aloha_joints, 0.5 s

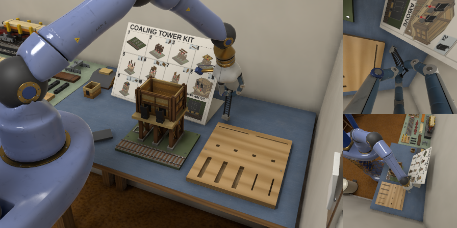R joints 26 56 -7 73 23 33 -34, 639 -307 113, 34 -6 -94, 91 -21 35, 9, tips 0 -1 142, 19 7 146, -16 5 146. Torso joints 572. Base. Camera -402 -561 733, 76 34 -56, 42 -91 1
[0.459, 0.978, -0.126, 1.281, 0.398, 0.583, -0.589, 0.06, 0.000, -0.001, 0.142, 0.019, 0.007, 0.146, -0.016, 0.005, 0.146, 0.572, 0.000, 0.000, 0.000]

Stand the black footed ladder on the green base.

[0.442, 0.907, -0.147, 1.285, 0.379, 0.649, -0.558, 0.00, 0.000, 0.001, 0.142, 0.008, 0.005, 0.142, -0.004, 0.003, 0.141, 0.573, 0.000, 0.000, 0.000]
